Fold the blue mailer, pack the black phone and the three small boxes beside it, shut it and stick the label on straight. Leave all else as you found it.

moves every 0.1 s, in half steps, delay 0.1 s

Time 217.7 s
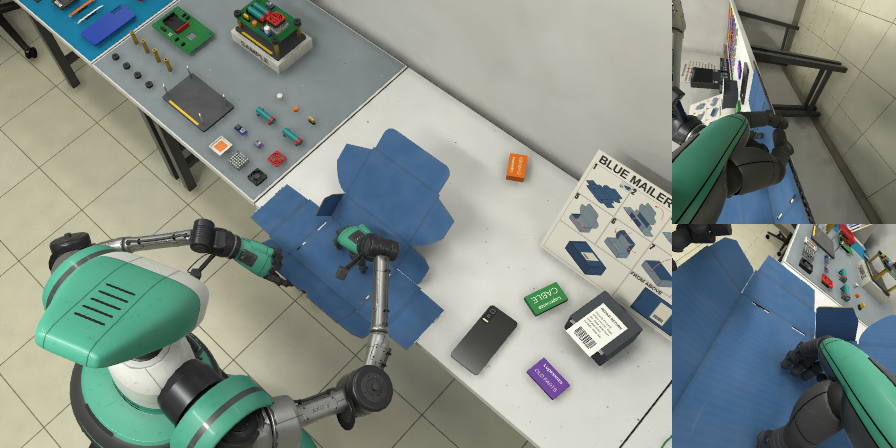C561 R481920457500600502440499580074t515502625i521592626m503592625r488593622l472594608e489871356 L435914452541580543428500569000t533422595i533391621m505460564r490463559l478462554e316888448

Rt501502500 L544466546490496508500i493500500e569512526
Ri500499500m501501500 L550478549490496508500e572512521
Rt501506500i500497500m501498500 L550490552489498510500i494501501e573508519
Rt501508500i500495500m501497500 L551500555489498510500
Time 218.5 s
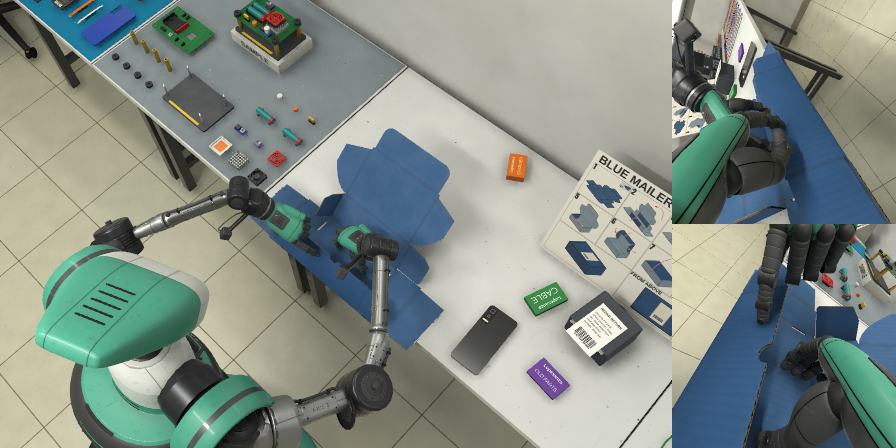C561 R481920457500600501440499580074t515502624i521591625m503592624r488593622l472594608e489871357 L451912470530590531427500569000t533422595i528389621m505460564r490463559l478462554e342889458

Rt500502500
Ri500500501m501500501 L506506506502496501500i495504501
L491500504500492500500
Rt501501501 L464490501498486499500i495505502
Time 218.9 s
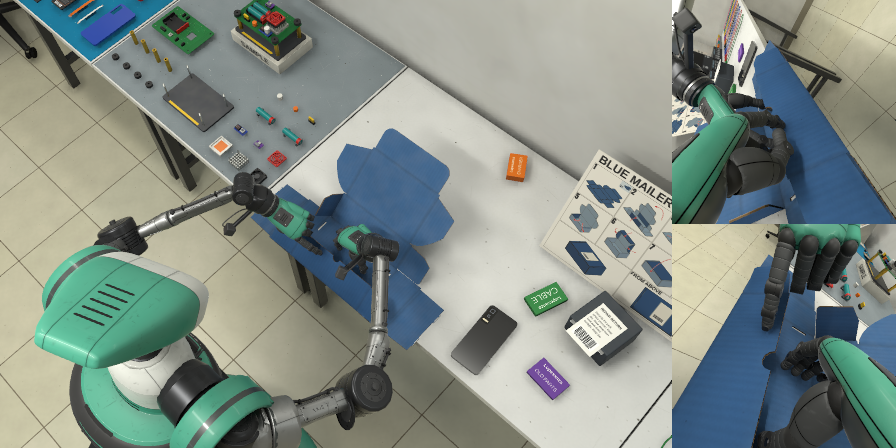C561 R481920457500600501440499580074t514502624i521591626m503591625r488593622l472594608e489871356 L452913470530591530428501570000t533422595i529388621m505460564r490463559l478462554e344889458

L439486500497484498500
Ri500500499 L429490501497486498500
L429498505
Rt500503500i500499499 L431506509499496502500
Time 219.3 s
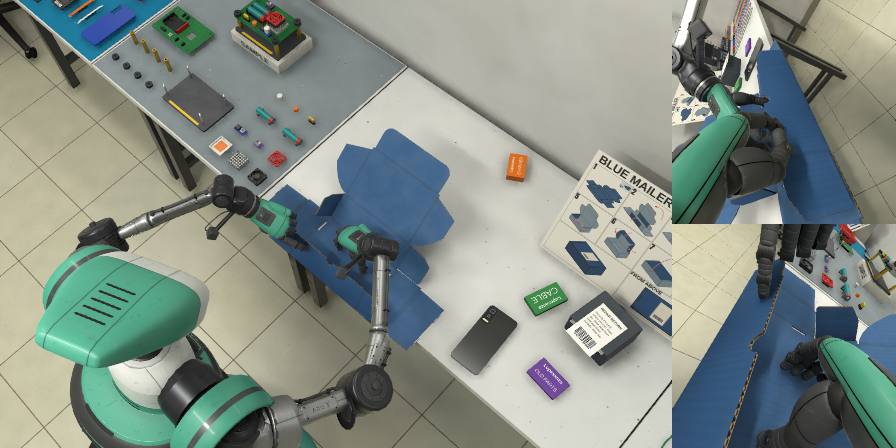C561 R481920457500600501440499580074t515502625i521590626m504591625r488593622l472594608e489871357 L440910470529591530422504563000t533422595i525391622m505460564r490463559l478462554e333888457

L432512515498496503500i500502501
Rt500503500i500500501 L434516523496494502500i500501500
Rt500502500 L438520532493490503500i501500500
Ri500501500 L439522538492488502500i501500500
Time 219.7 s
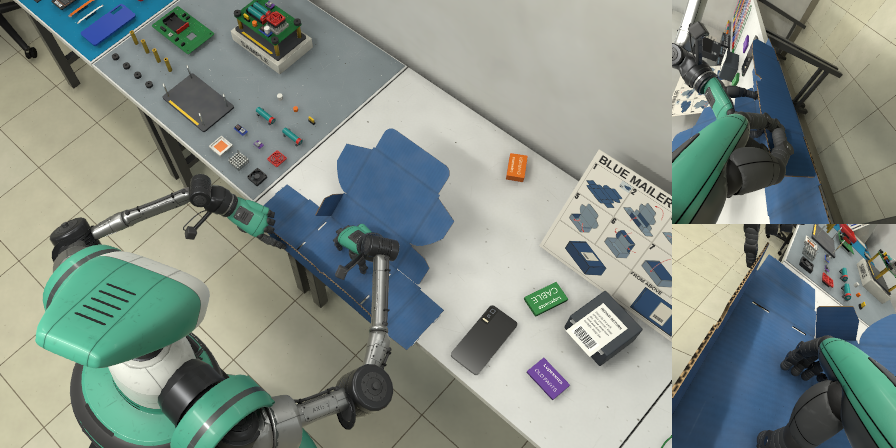C561 R481920457500600501440499580073t515502624i521590626m504592625r488593622l472594608e489871357 L426912473528591530420505560000t533422595i525393622m505460564r490463559l478462554e318883454

Rt500501500 L456518537489480507500i502499500
L487506529485470517500i503499499
L517496522479466527500i502498499
L535492519476468535500i502498499
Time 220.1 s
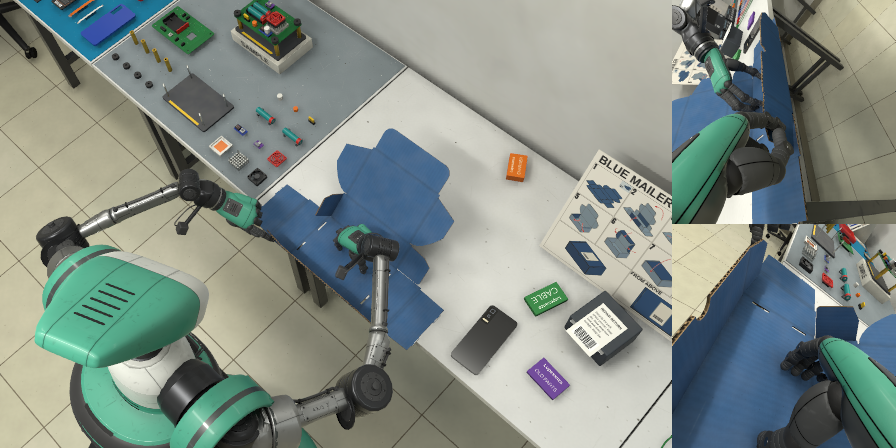C561 R481920457500600501440499580074t515502624i521590625m504591625r488593622l472594608e489871356 L419914479517595525412504547000t533422595i529392622m505460564r490463559l478462554e312879453

L550490514478476540500
Rt500501500 L563488508480488544500
L572488497485506540500i499498499
L577488486494524532500
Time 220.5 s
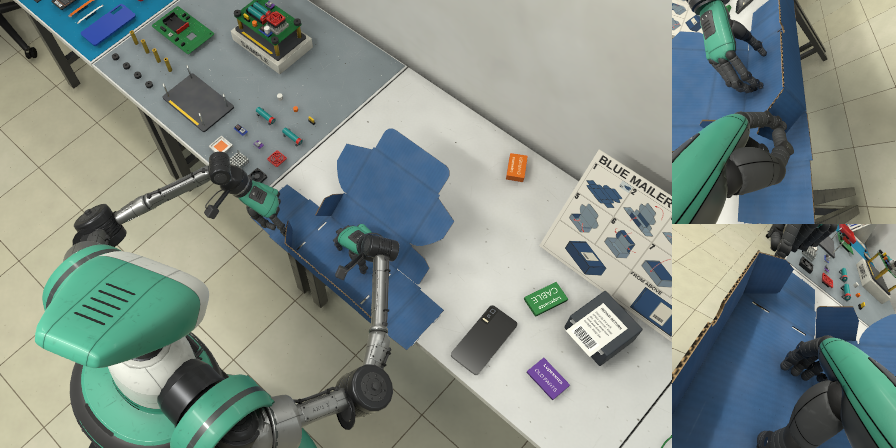C561 R481920457500600501440499580074t515502624i521590625m504591625r488593622l472594608e489871356 L427912481487599509408485536000t533422595i530391622m505460564r490463559l478462554e332882462

Ri500502500 L572492471502536520500i499498499
L558498458505540508500
L539508449504538500500i499498500
L518518443504532498500
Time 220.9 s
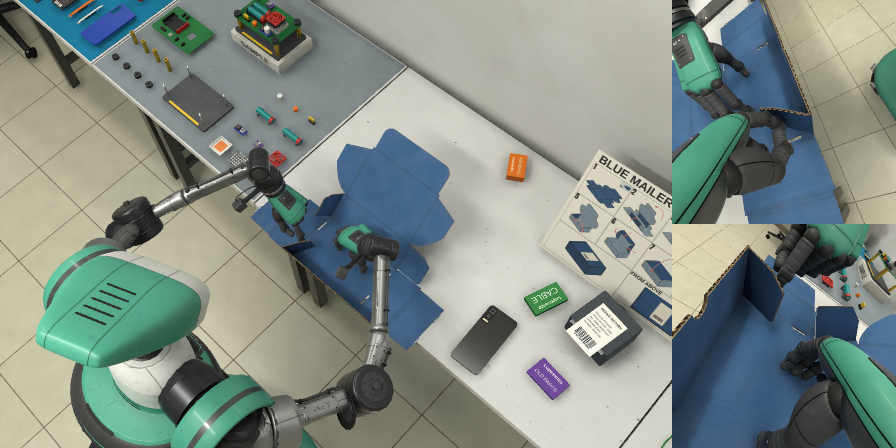C561 R481920457500600501440499580074t515502624i521590625m504591625r488593622l472594608e489871356 L440911475478597514421474556000t533422595i528391621m505460564r490463559l478462554e355880466

L505518454501522498500i500498500
L499510476i501498499
L499498506498498499500i501498499
L495488535497486498500i502498499
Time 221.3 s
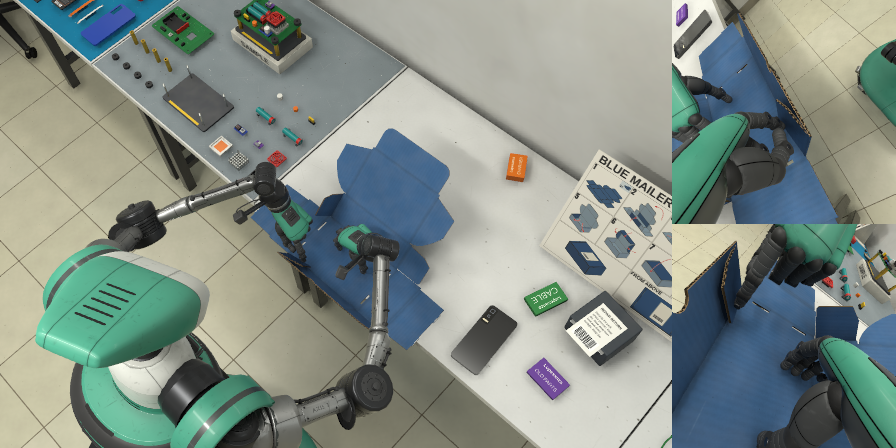C561 R481920457500600501440499580074t515502624i521590625m504591625r488593622l472594608e489871356 L441913467481597518429474565000t533422595i528389621m505460564r490463559l478462554e357882464

L485480552493476496500i501500500
L474480554491474495500i501500500
L462482550493476496500i500502500
L453486546494476494500i500502500
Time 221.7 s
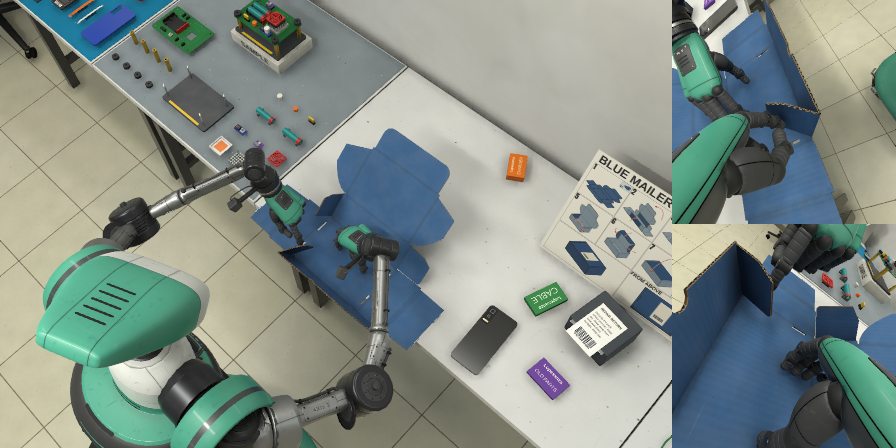C561 R481920457500600501440499580074t515502624i521590625m504591625r488593622l472594608e489871356 L437910476482598511419479555000t533422595i529388621m505460564r490463559l478462554e353881465

L457490535496482495500
L477496519497490498500
hold
hold
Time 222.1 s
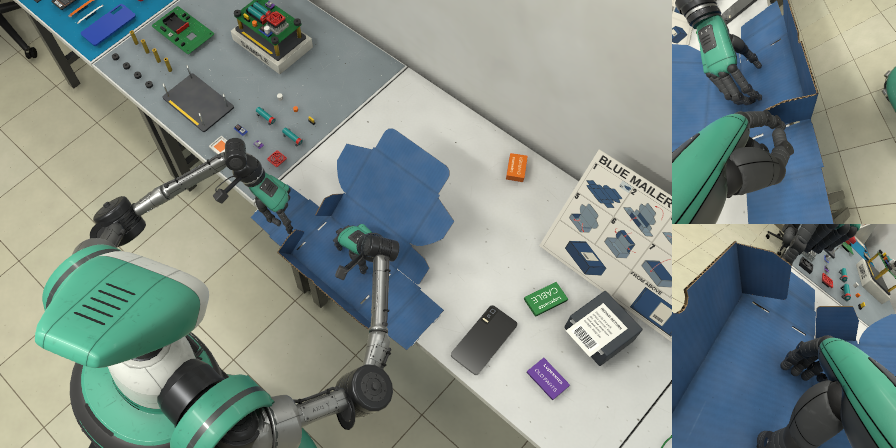C561 R481920457500600501440499580074t515502624i521590625m504591625r488593622l472594608e489871356 L430908481484598506413483546000t533422595i529390621m505460564r490463559l478462554e344880466

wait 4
L502502501
hold
hold
R500478496 L502460501
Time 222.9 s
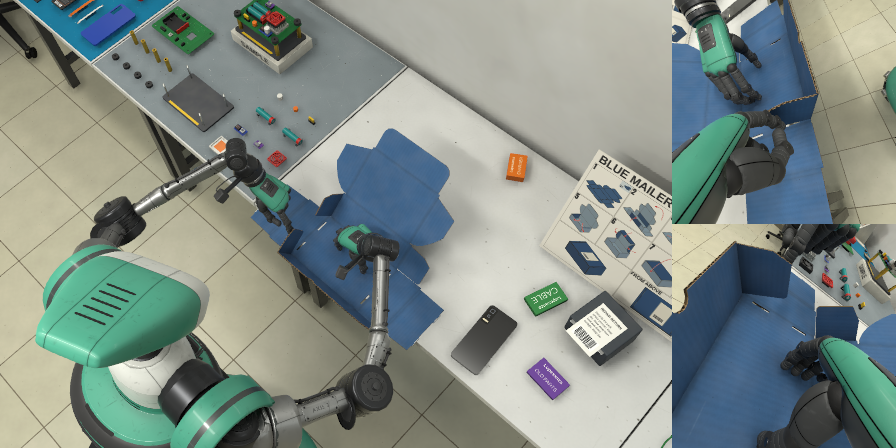C561 R481920457500600501440499580074t515502624i521590625m504591625r488593622l472594608e489871356 L430908481483598506413482546000t533422595i529390621m505460564r490463559l478462554e345880466

R500436496 L506422499500498500500
R508400495500502500500t500499500e523458493 L525424490502486501500
R515402483500506500500 L545458473504474505500
R534424460502516501500 L562482463506466506500
